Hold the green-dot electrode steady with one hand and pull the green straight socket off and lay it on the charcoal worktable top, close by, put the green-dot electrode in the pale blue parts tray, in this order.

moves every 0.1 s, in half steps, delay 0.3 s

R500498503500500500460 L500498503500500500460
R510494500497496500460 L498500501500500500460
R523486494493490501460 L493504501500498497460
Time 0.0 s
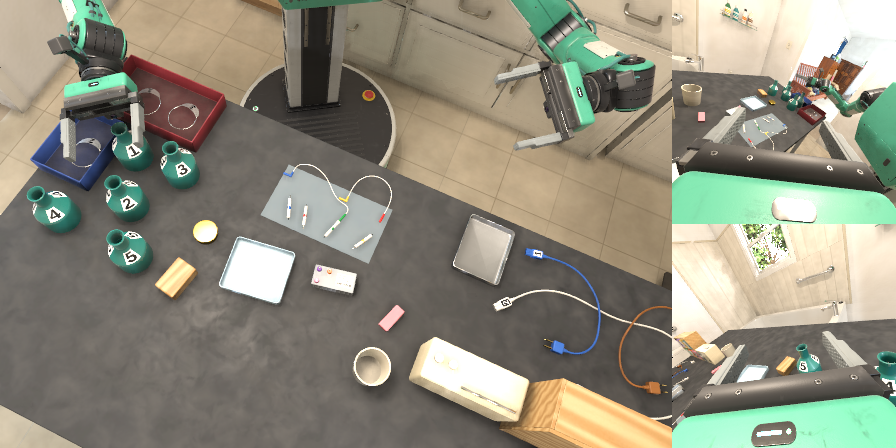C568 R415683355519506402403519483110e365712487 L582668373403512477475479595110e648715460

R541476487486484501464 L486508498501496494462
R557468482481478502500 L482510497502496493500
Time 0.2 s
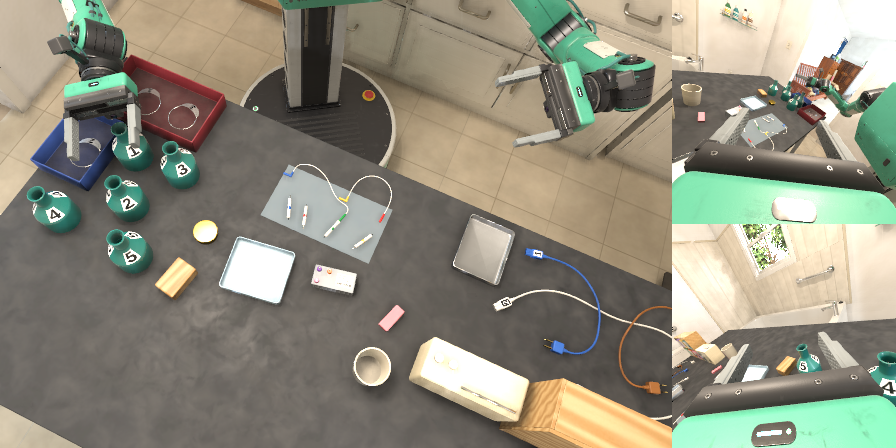C568 R415683355519506402403519483087e365712487 L582668373403512477475479594089e648715460

R571462479477472503500 L476514496502496493500
R575460478476470502500 L472518494502494493500
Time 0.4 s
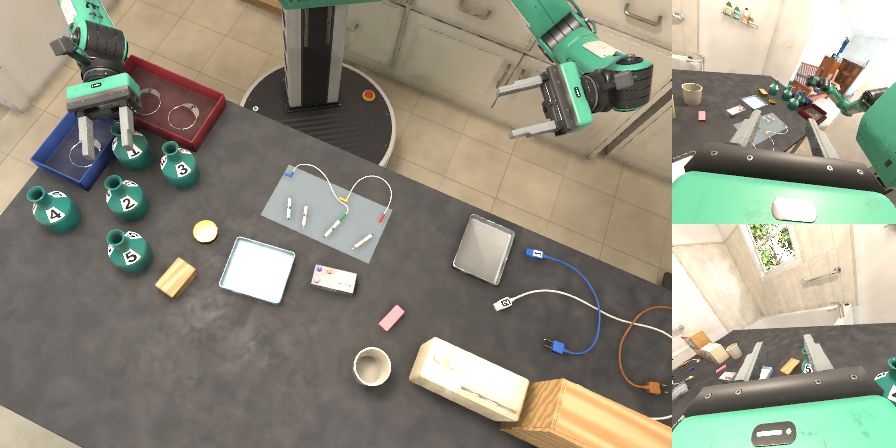C568 R418681354523503403404518478047e365711485 L581669373404513476474479594055e648715460

R575460478476470502500 L468522495502492490500
R575460478476468502500 L465522495503492487500
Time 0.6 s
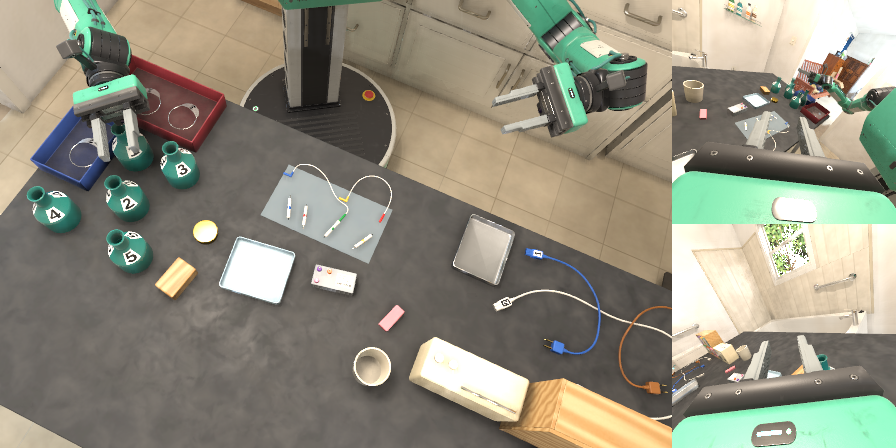C568 R425678351532496405407515468040e364711481 L579670372404516475472479594040e648715460

R576462480475468504500 L462524492504492486500
R576464480475468504500 L461526490506492488500
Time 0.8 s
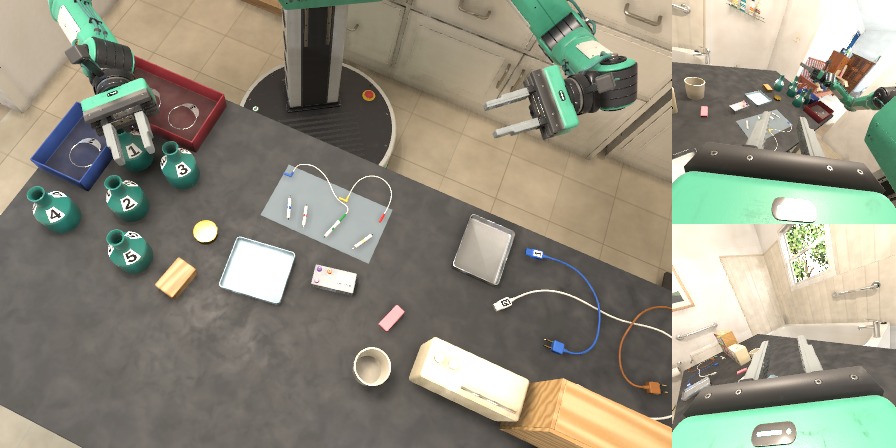C568 R431675349540490409410512459040e362710474 L577672371405518474470479593040e648715460

R573468479478468505500 L462526492504492489500
R572472481479468506500 L462524494503492487500
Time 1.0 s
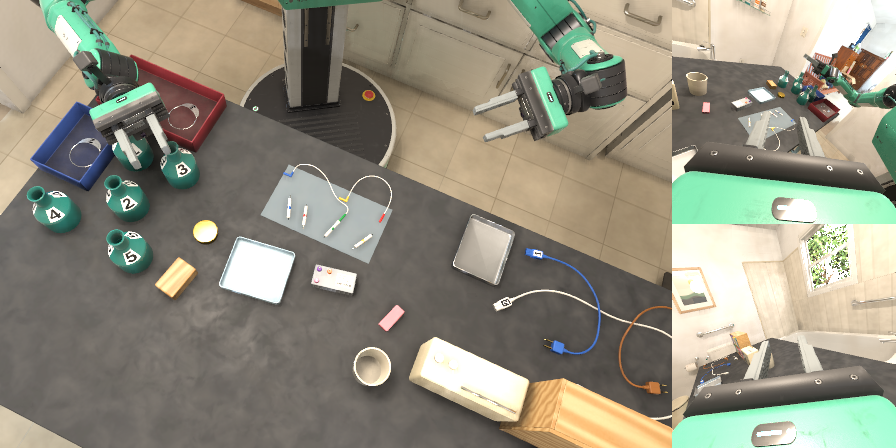C568 R439671347550482415415508448040e361708466 L573674370407522471466479592040e648714460

R569476483481468508500 L464524493503490487500
R563482485483470511500 L467522494504492489500
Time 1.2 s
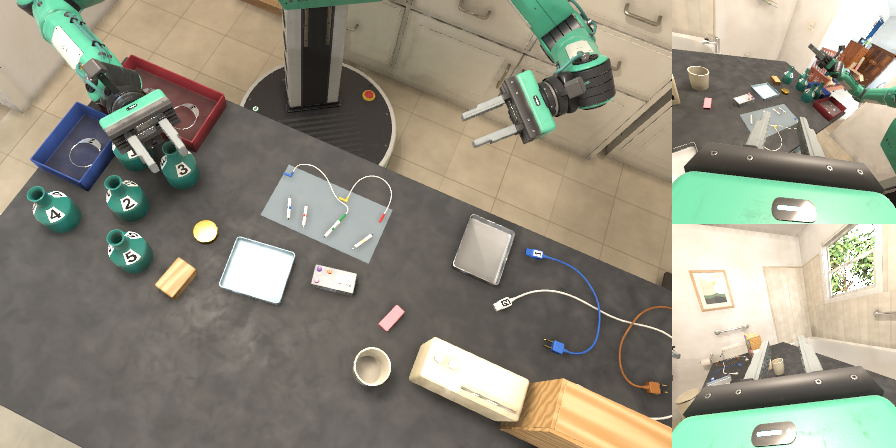C568 R449666344562475426423500436040e360705458 L568678369409528468462479590040e648713458

R560486488484470513500 L468522492504492489500
R560490488486470514500e512460426 L467522494502492490500
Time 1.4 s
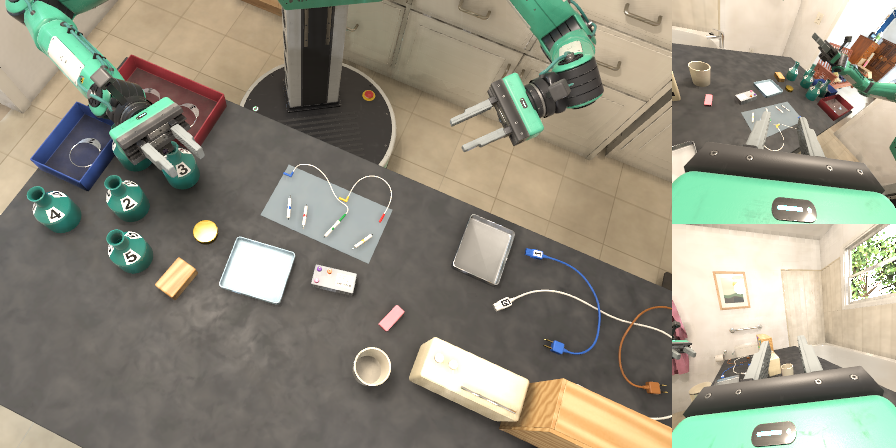C568 R456664341571471435431493428040e359701449 L564681368412533466458480589040e648713457

R558496489487470516500e522478428 L467522494502492490500
R559502491488470517500e528484429 L467524494503492487500
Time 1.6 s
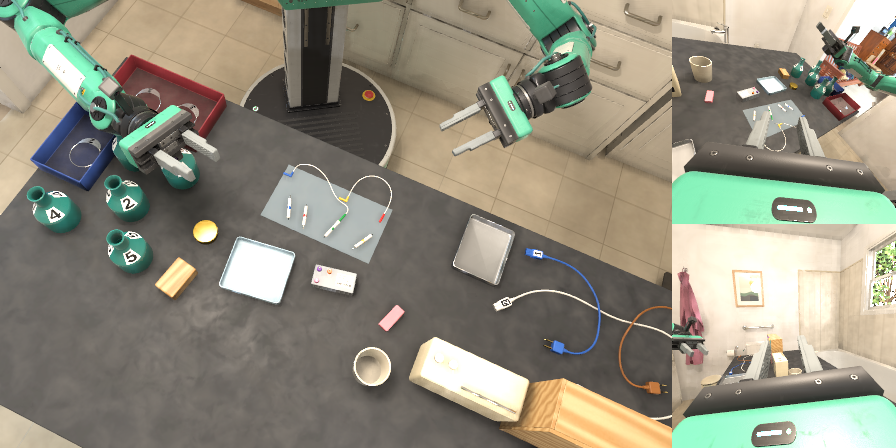C568 R461662340576471443437487423040e359695440 L561683367414536464456480587040e648712455

R559508491488468520500 L467526494503492487500
R558512492490468523500 L465526492504492489500
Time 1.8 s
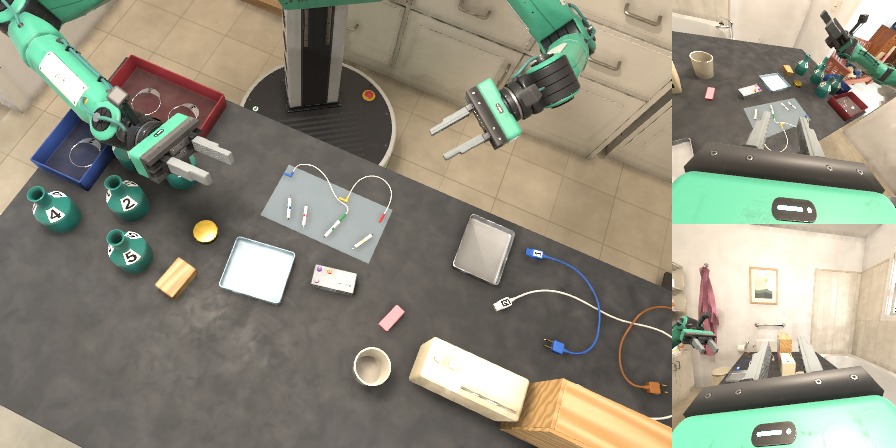C568 R469661338585472455449478417040e360691432 L556686366417540462451481585040e647712454

R552518494492470525500 L465526492504492489500
R547522495493472526500 L467524494503494487500
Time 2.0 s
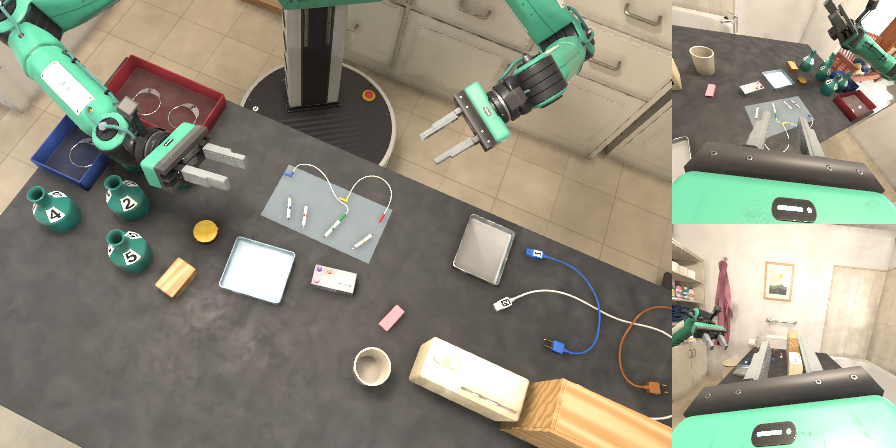C568 R474662337590475464457473414040e363689425 L553688365419544460449482584040e646712451

R544528498494474528500 L467524494503494487500
R540532501495476529500 L468526492504492489500
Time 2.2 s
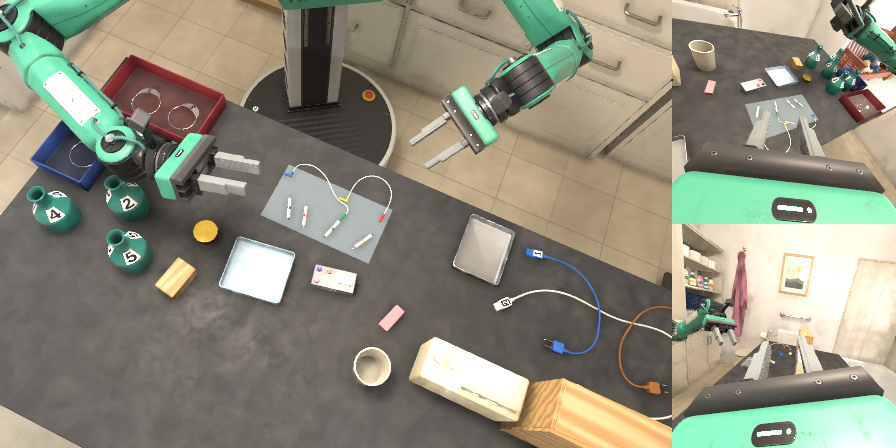C568 R481664335596483478474466410040e366687418 L549692364423548458445483582040e644712449

R535538502497478531500 L468526492504492489500
R532540502498478532500 L468526492504492489500
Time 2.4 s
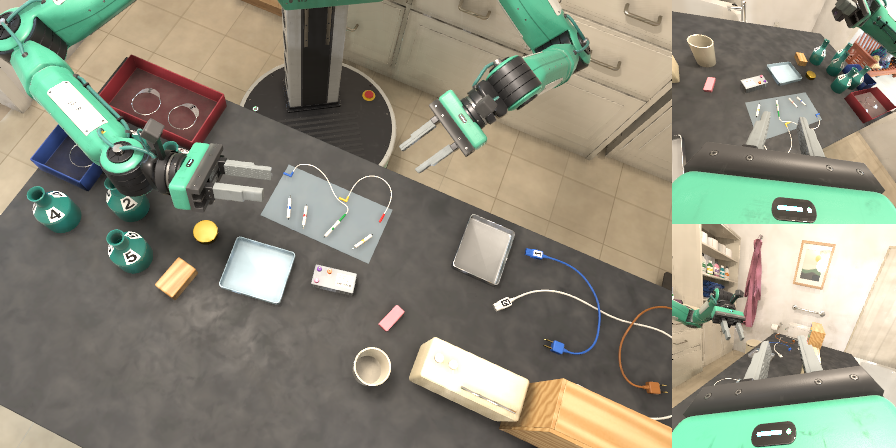C568 R486667334599492489486462409040e370685411 L545695363426552457442485580040e642712445

R531544503499480534500 L468526492504492489500
R528546506499480534500 L470528491503492487500
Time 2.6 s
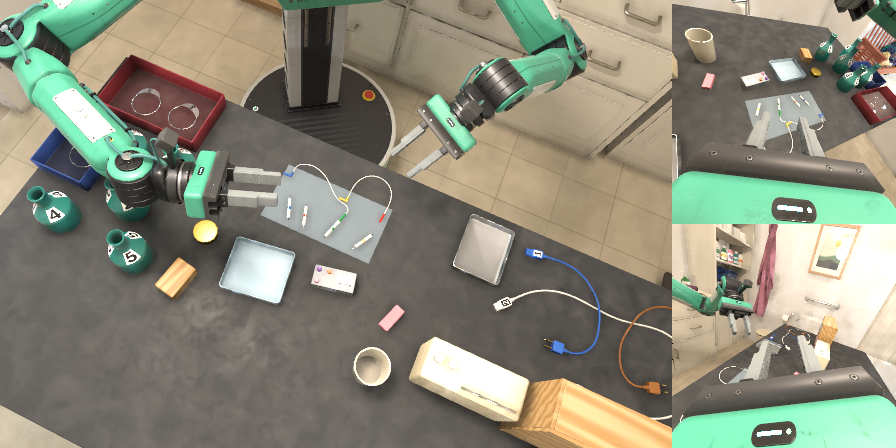C568 R490671334600503498499459409040e373683406 L541698362430556456439486578040e640712442

R526548507498480532500 L470526491501492489500
R526548507498480532500 L472528491502492490500
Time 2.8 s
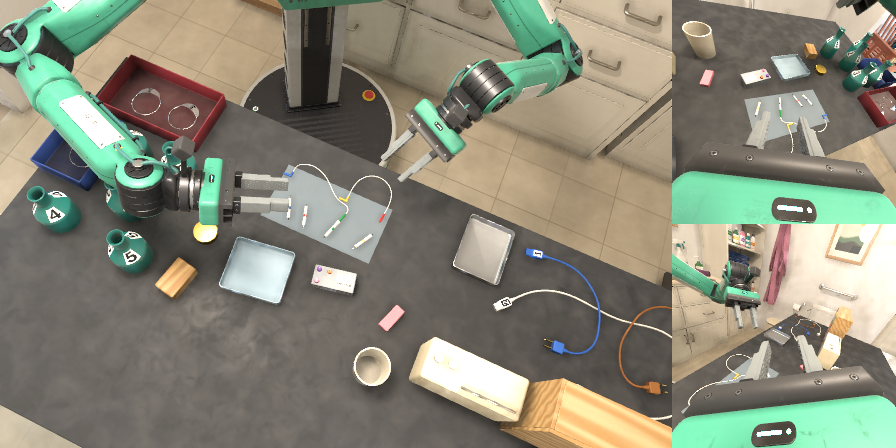C568 R493675334599514506511460409040e377680401 L538701360434559455437487576040e637713439

R526550507498480532500e543478461 L472528491504494489500
R528550509498482532500 L474528490504494489500
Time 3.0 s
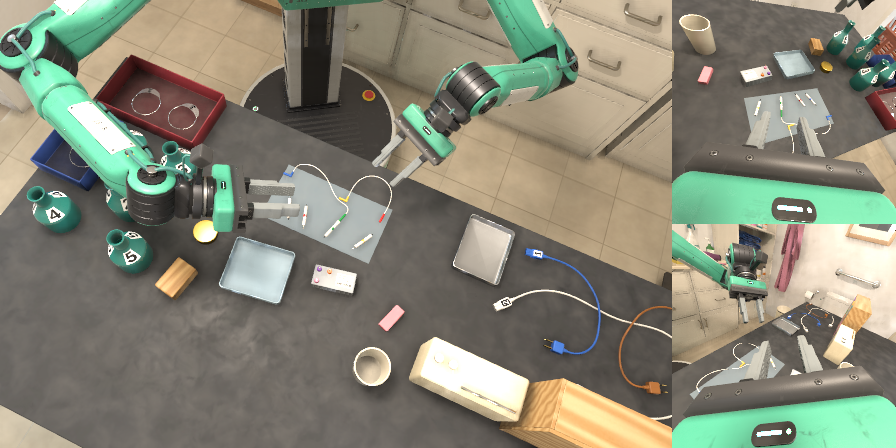C568 R496681335596527513523461411040e380678397 L534704359438563453434490574040e634713436

R526550510498482532500 L474528490502492490500
R526552510498482532500 L475528492502492490500
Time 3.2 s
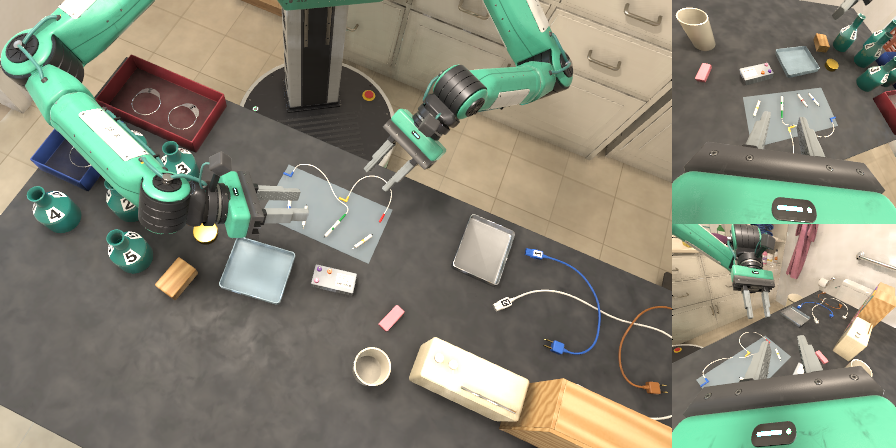C568 R499686335591538520534464413040e385676393 L531707358441565452432491572040e631714434

R526552510498482532500 L477528490502494490500
R526556513499482531500 L480530491502494490500
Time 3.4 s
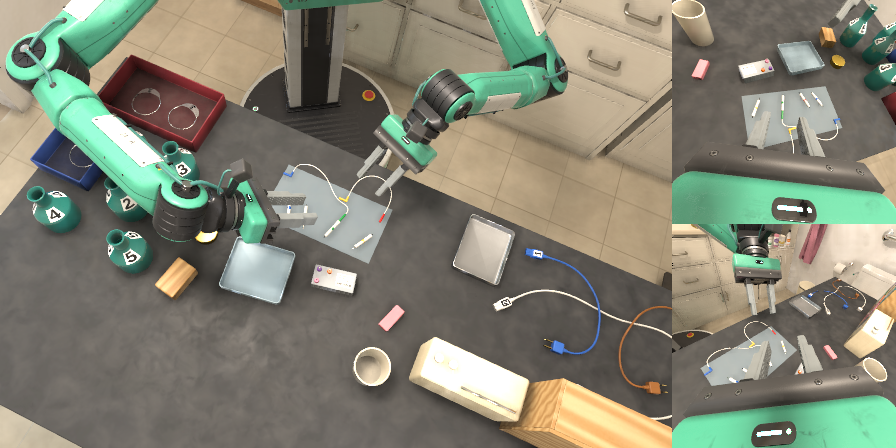C568 R501691335586545524541467415040e389674389 L529709357444568452430493571040e628714431

R524556514498482530500 L481532489504494492500
R523558515498482530500 L484530490502494493500
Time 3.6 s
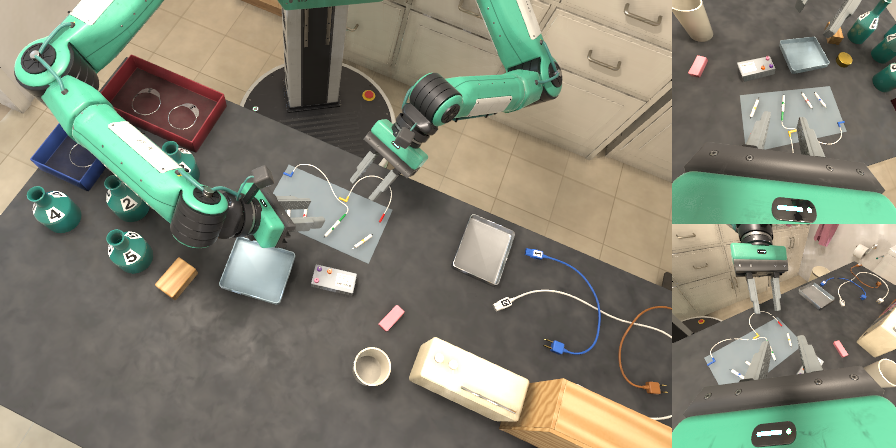C568 R504698336576558531553473419040e394672385 L526713356449571451427495569040e625715429

R523560515498482530500e563492470 L487526493502496493500
R522566518498484530500e563496473 L492524493501496494500
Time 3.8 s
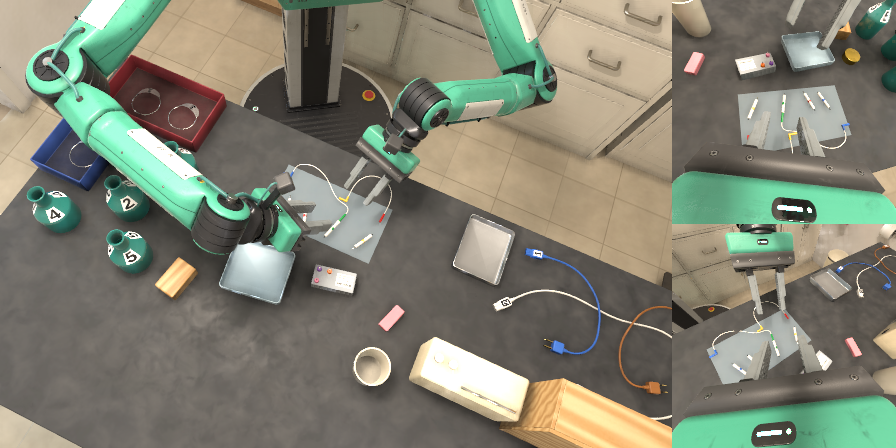C568 R507704338567566536561480423040e400671381 L523717354453573451426497567040e622715427

R519564521499484527500e555498479 L495518494499498496500
R515550519498488520500e546504484 L496512498500498497500
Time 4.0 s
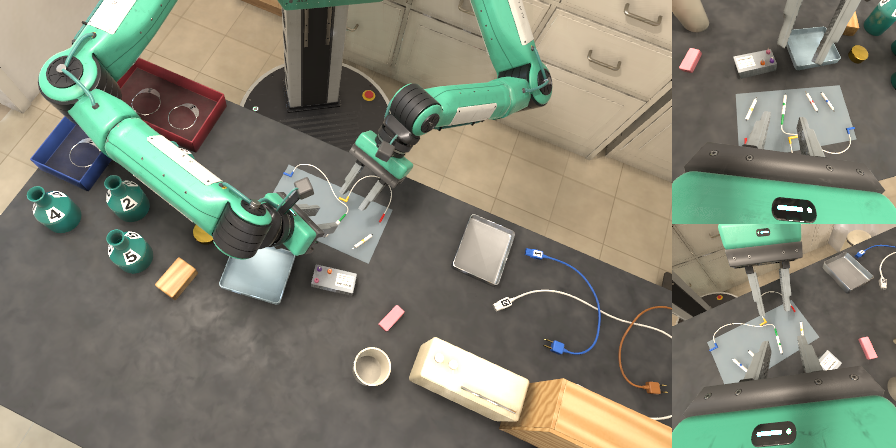C568 R509711339557572539568487428040e406671378 L521720353455575451424498566040e619716425

R510534512498492514500 L497506500
R505518509 L498502501
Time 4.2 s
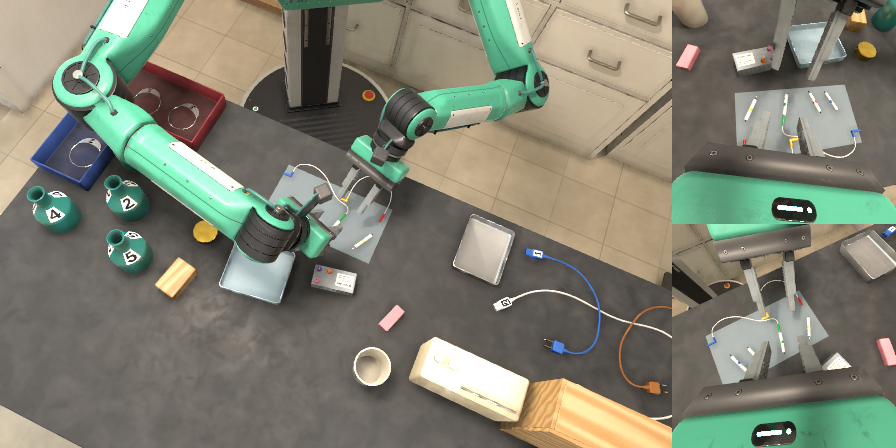C568 R511716340549577542572492431040e412670375 L521722352457576451424499565040e617717425

hold
L501498502
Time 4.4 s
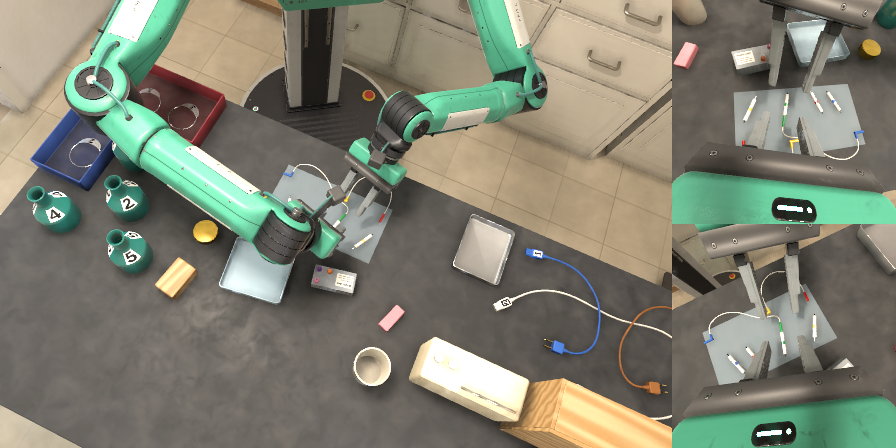C568 R513723342539581544576498435040e416670374 L520724351458576450423500564040e616717424

R500498503
hold
